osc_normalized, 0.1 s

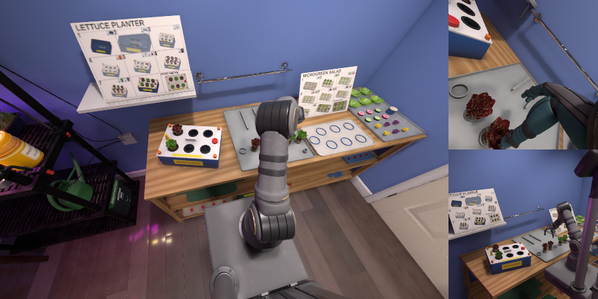R 503 -220 906, 0 0 -100, 98 18 0, 76, tips 12 -5 105, 20 84 105, 6 83 105. Base. Head -13 55. Camera 10 142 1517, 56 -13 -82, -23 -97 0

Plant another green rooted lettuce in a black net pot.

[-0.011, -0.144, -0.009, -0.002, 0.003, -0.070, -0.89, 0.000, 0.000, 0.000, 0.000, 0.000, 0.000, 0.000, 0.000, 0.000, 0.000, 0.000, 0.000, 0.000, 0.000]
